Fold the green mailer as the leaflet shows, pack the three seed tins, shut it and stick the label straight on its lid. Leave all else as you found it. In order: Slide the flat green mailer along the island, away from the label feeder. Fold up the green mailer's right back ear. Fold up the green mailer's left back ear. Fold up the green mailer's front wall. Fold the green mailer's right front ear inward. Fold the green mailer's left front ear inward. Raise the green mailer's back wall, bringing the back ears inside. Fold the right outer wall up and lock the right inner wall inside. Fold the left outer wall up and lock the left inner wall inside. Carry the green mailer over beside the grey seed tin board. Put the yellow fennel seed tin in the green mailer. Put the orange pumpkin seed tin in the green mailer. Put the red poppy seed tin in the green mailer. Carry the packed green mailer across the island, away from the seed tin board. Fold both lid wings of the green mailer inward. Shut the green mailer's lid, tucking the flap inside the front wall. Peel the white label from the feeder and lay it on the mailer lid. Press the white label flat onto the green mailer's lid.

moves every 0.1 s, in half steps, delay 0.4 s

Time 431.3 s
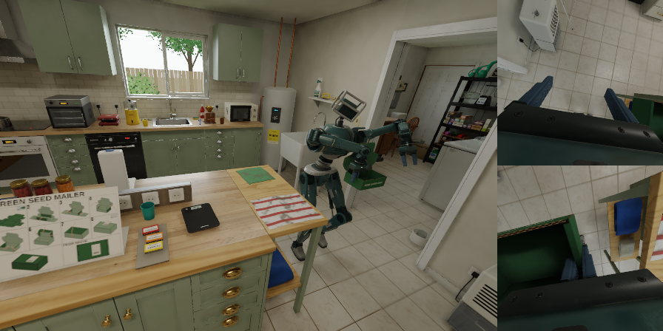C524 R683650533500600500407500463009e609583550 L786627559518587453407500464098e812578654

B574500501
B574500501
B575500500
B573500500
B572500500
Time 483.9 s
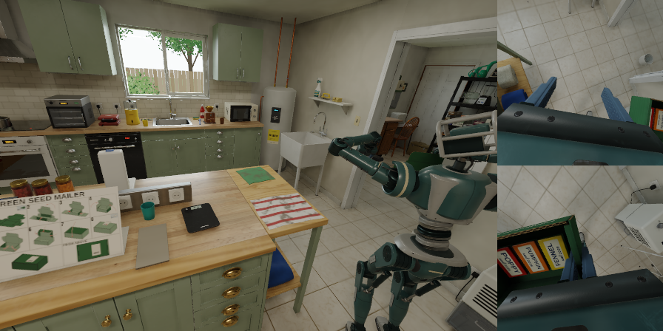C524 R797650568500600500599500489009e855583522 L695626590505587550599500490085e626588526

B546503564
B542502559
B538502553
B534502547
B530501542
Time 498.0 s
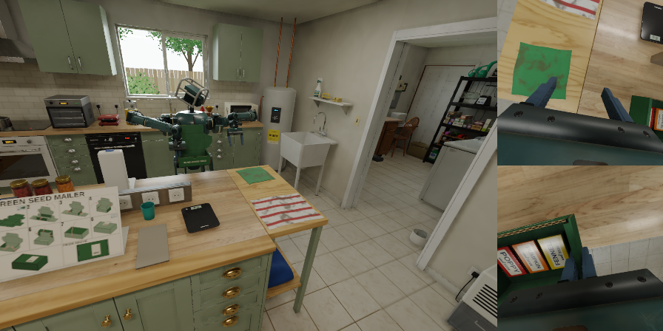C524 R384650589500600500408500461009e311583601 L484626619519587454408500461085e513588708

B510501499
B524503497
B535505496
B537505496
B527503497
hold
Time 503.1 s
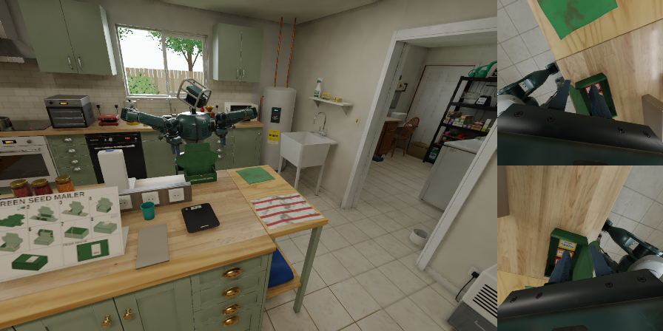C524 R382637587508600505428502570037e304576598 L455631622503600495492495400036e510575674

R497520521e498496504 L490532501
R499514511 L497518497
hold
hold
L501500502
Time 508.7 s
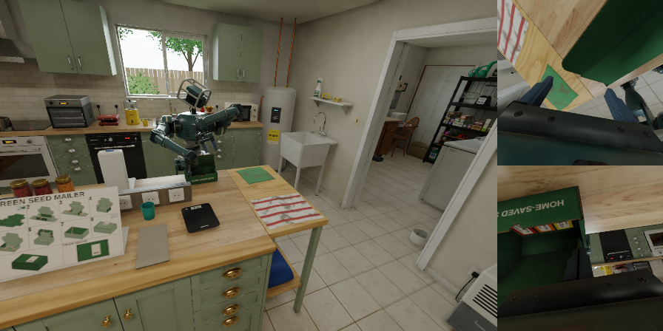C524 R403662580472571565410505456002e355606581 L436637602537588471436547561106e482568646

L479522466483526501500
L492514481493510501500
L499506493
hold
hold
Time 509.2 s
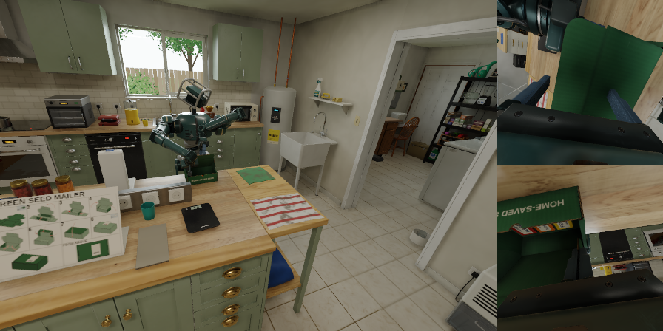C524 R403662580472571565411505456002e355606581 L424645589508573432470567568108e486574644

R502500490503502503520 L500508503500500500500
R506498479505502506500 L498514507500502500500
R509486474501502504500 L500512506
R511474473493502501500e522478508
R509470477486502496500e504462505 L501504502500500500500
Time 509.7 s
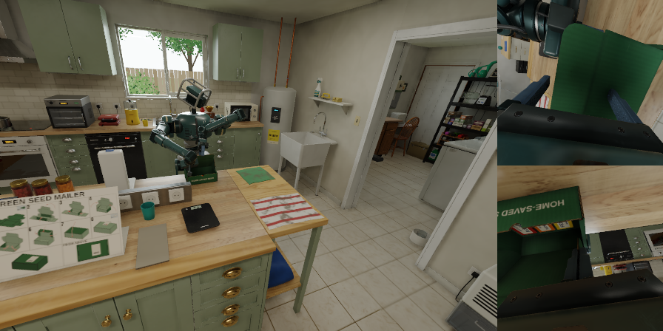C524 R403662578471570566410504457008e356607581 L424646589508573432470567568108e487575644

R504476483482502491500
R489480483481502490500
R469482482482502491500
R437496491487504488500
R411512507492508481478
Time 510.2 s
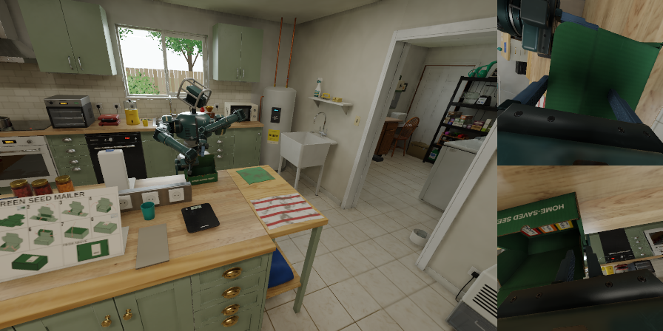C524 R404656572475576559409502458022e359602583 L424647590507572431471567568108e487576643

R415524533493516470500
R436530554491520458500
R449532570488522452500e330510550
R459542585487526448500e332524571
R474550596485530442500
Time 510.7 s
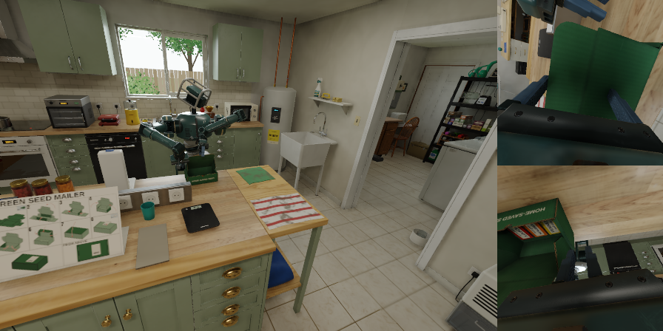C524 R387658575496586551407516466007e329596582 L424647590507572431470567568108e487576644

R513554599485530436500
R555552593485530436500
R585536572485530442500
R595518550486530446500
R593508536490520464500
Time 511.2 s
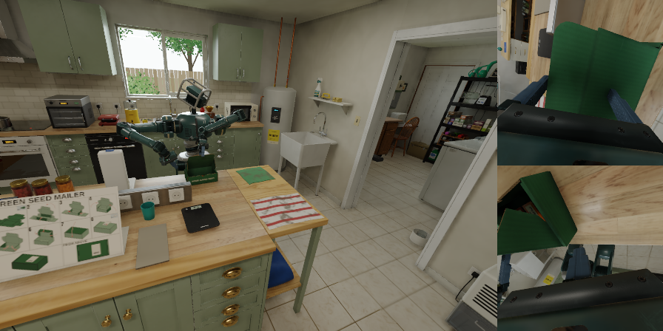C524 R381669595546581535418554481000e287605601 L424647590507572431471567568109e487576644

R587504531496506483500e563524444
R579502519
R566504507
R543502498
R519502497
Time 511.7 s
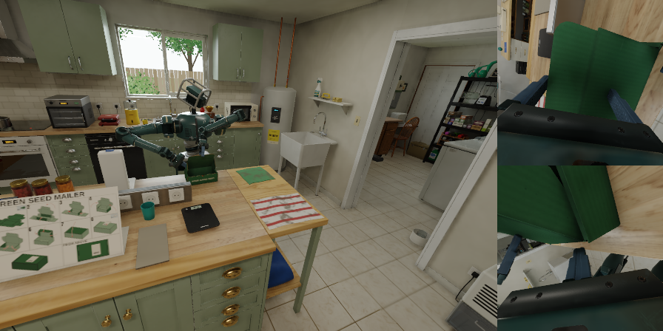C524 R404674609579559516442581488000e291613597 L424647590507572431471567568109e487576644

R505500496
hold
L500504500500500500497
R499500496500500500500 L500504497504498502500
R496502493500498500500 L503508495511498504500
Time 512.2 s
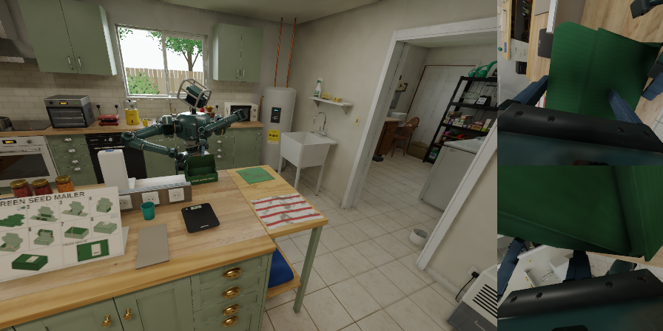C524 R414674611579559516442581488000e300618592 L424647590507572431471567568109e487576644

R498502491 L507514489518498509497
L508520485527498514500
L510532481538498517497
L513544476549500521500
L513556476555500524497
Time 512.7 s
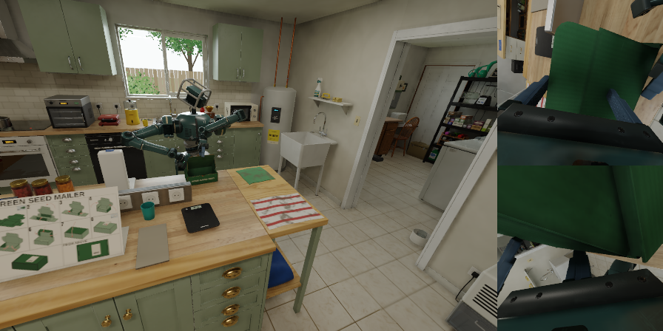C524 R413674610579559517443581487000e300617591 L424647588506577436468562572105e488577644

L510560478556500526500
L504558489555500524497
L499550498552500524500
L493536511542502519497
L488518520531502515500
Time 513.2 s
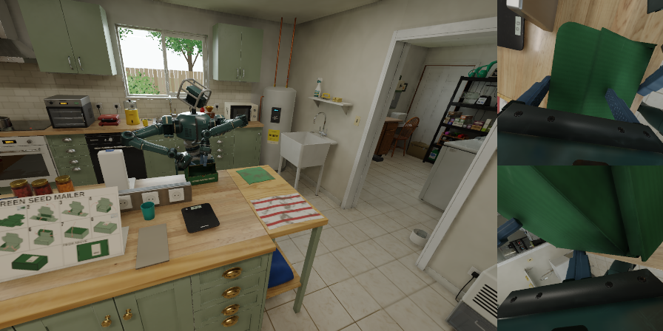C524 R413674610579559518443581488000e300617591 L428659580487597478459515590099e492589641

L483506530523502512500
L481502537519502507500
L478502542e501496502
L478502539503502500497e509490508
L480510538e509492508
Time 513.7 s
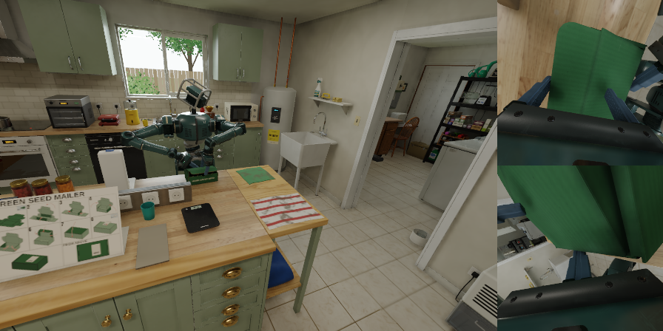C524 R413675611579559519442581488000e300617591 L428664582474597505459484590098e490600637

L483518535500502500500
L486518530504500502497
L488516526508500504500
L488514523510500505497
R499500496 L488512520510500505500
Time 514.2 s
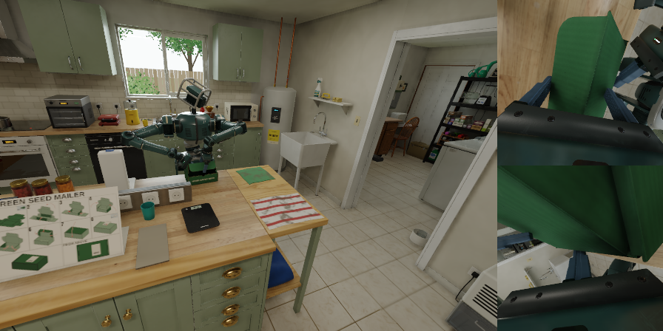C524 R413675610579559518443581488000e300616591 L424664590474596507459482590095e491598638

L492508515507500502497
hold
L498500504501502502497
hold
L498500501500500500497
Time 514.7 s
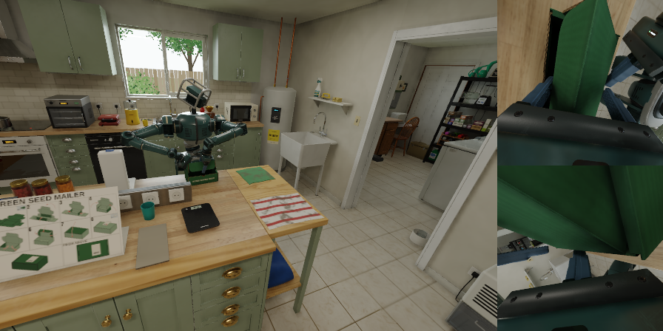C524 R413674610579559517443581487000e300616591 L422667595471595514459475588088e492601638

hold
L498500501500500500497
hold
L498500501500500500497
hold
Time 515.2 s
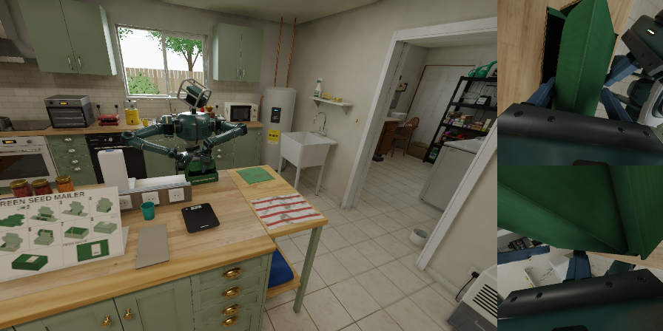C524 R413674610579559517443581487000e300616591 L422667595471595514460475588083e492601638

L500500500
L506500495497498500500
L514502488495496497503
L515510484493498495500
L513518481493500495500
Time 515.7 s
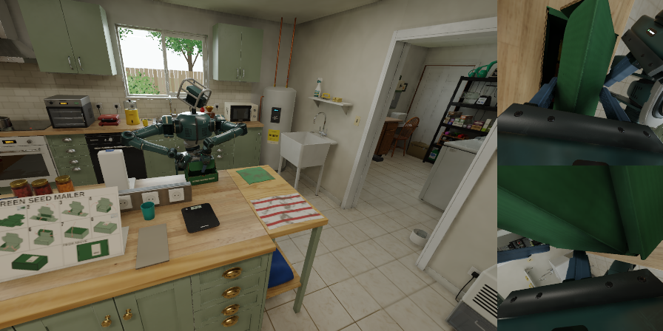C524 R413674610579559517443581487000e300617591 L422667595471595513460475588078e492600638

L511518485495500497500
L508516491496500498497
hold
hold
hold
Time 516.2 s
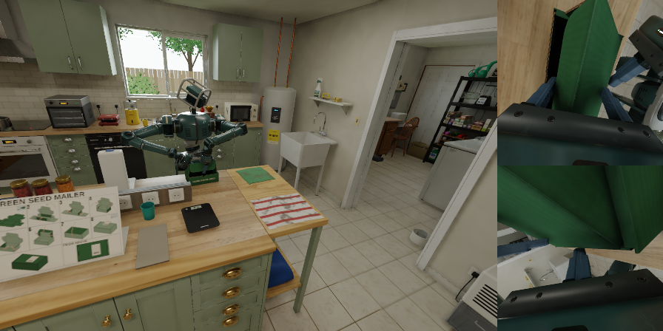C524 R413674610579559517443581487000e300617591 L424667592472595510458478588083e492601638

hold
L508516494490500495503
L511520491489500493505
L509520492488502492500
L509520492485502492497
L509520492485500492500
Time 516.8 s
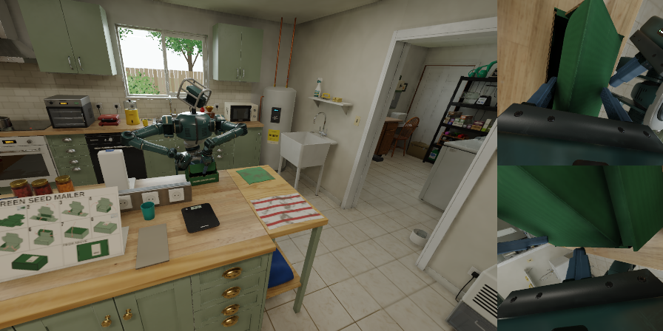C524 R413674610579559517443581487000e300617591 L424668592472596509458480588088e493601639

L508518494485500492500
L506516495
hold
hold
hold
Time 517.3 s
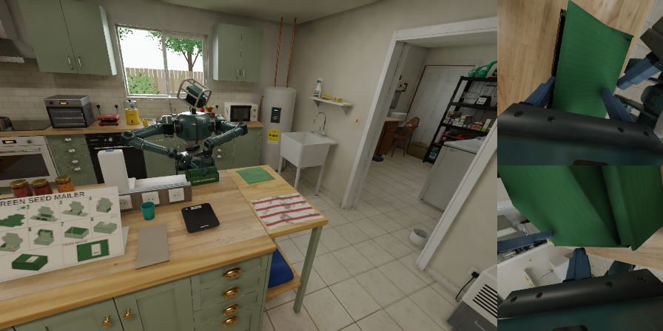C524 R413674610579559517443581487000e300617591 L425670590475597501457488590086e493600639

hold
hold
L511512491488502492515
L514512486482502489522
L514516486481500490500
L508516491482500491500
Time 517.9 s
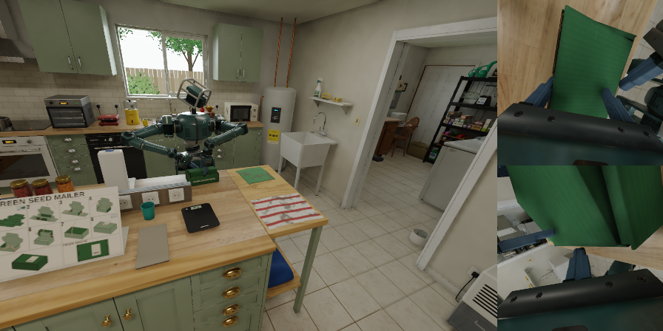C524 R413674610579559517443581487000e300617591 L425670590476597500457489590086e493600639

L505516496486500493500
L503516497489500493500
hold
hold
hold
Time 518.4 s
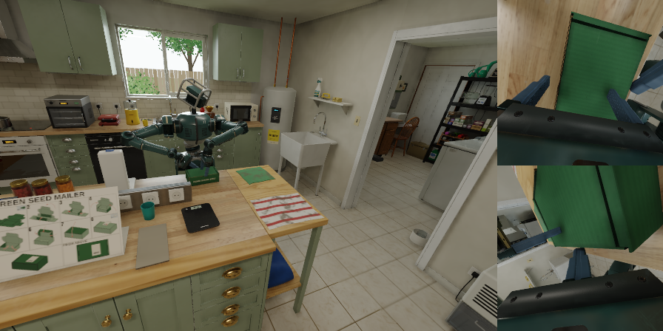C524 R413674610579559517443581487000e300617591 L427671588482598488457503590108e494598640

hold
R478458490498500501530 L508464501497492500500
R456416479498502504500 L518410506502480506460e522450532
R453396469496506508500e442438543 L534376516510456521460e515460524
R461394460494508515500e459446538 L553378531518436534460e566468578
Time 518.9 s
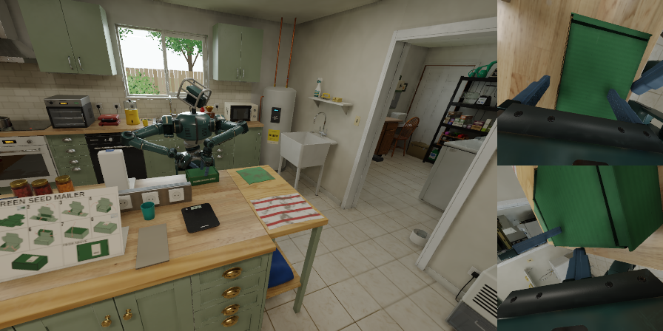C524 R413674610579559517442581488000e300617591 L427671588482598488457503590108e494597640

R473392447496510519500e477452525 L567384535522428544460e577480597
R482392447499508517500e492458512 L568384534523428549460e568488602
R491388450504500505500e495468507 L556380529524432550460
R498388454508490491500e501482502 L542378525526436552460
R506388458507486484500 L533380517527438556500
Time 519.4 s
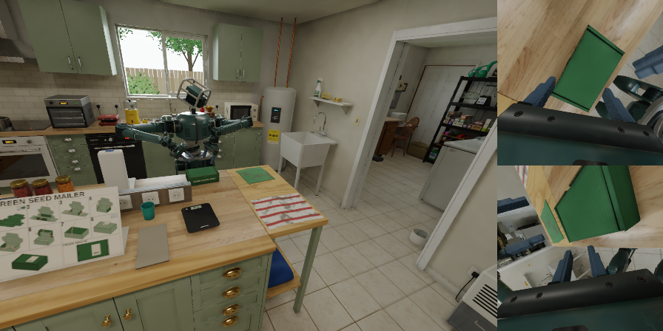C524 R402646599572568509433573489030e288602600 L440640594462592488421475557075e507588656

R512392461504486483500 L526382512526440562500
R514400467504486483500 L521392509524448566500
R514404467503486482500 L516404507523454564500
R512412471503484482500 L510444502515472542500
R509426477503486485500 L503482500
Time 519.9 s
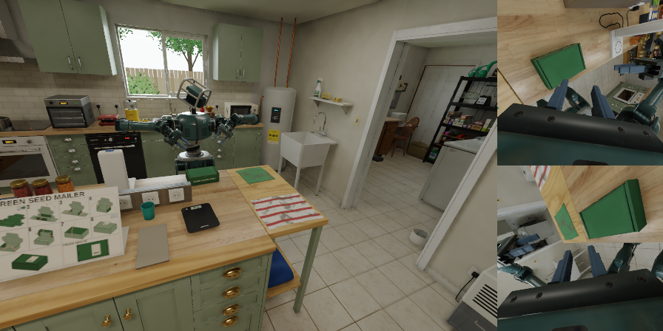C524 R403616587577561520441579487030e290597600 L450607600430567475432427498031e518588679

R506458485502492490500
hold
R500500500
hold
hold
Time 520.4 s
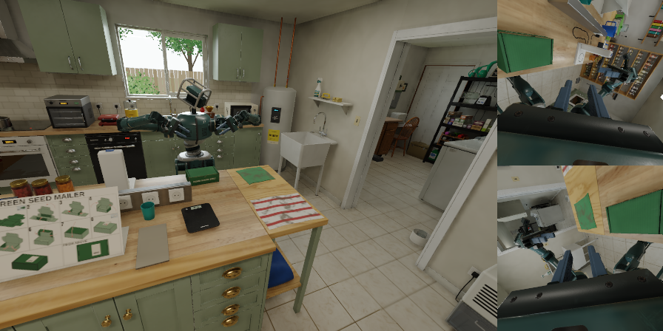C524 R405597582581550530453586483030e296594595 L452597600420550467454413481031e520592686

B500499500
B499498500
B499496500
B499495501
B500493501
B500492501
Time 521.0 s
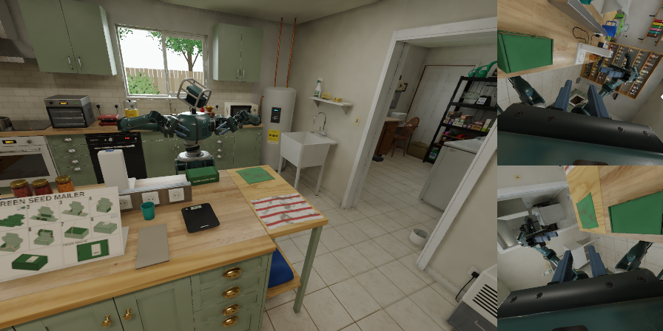C524 R405597582581550530453586483030e296594595 L451597600420550467453413481031e520592686

B499490501
R500500500 B498488501
B498487501
B499486502
B499484502
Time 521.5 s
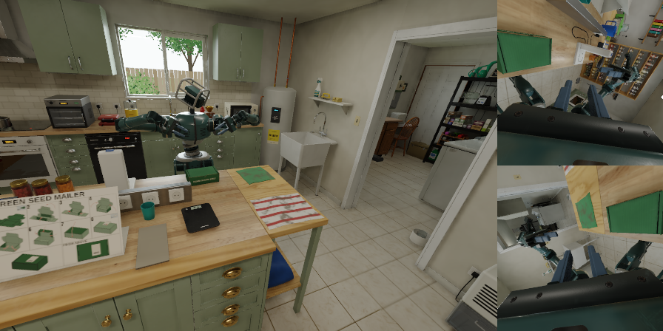C524 R401598580581550530453586483030e292594594 L448598599420550467453413481031e516592685

B498483502
B498482502
B498480502
L500500500 B498478502
B497477502
